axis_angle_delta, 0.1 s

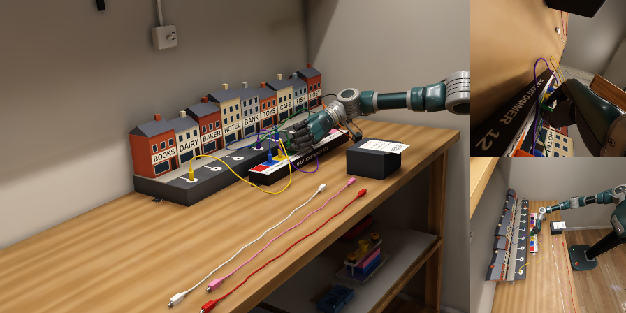R 711 -102 54, 81 39 -44, -43 90 -1, 0, tips 18 38 124, 16 58 125, 7 45 63, -10 43 56, -22 42 51. Base. Camera -160 1148 550, 62 -71 -32, -77 -64 -8

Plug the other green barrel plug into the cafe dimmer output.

position: 0.0 -0.2 -1.0; rotation: -0.77 0.48 -0.42 0.5; thumb: 0.2 2.9 -1.4; index: 0.7 -3.2 -1.7; middle: 0.0 0.0 0.0; ring: 0.0 0.0 0.0; little: 0.0 0.0 0.1
base: 0.0 0.0 0.0
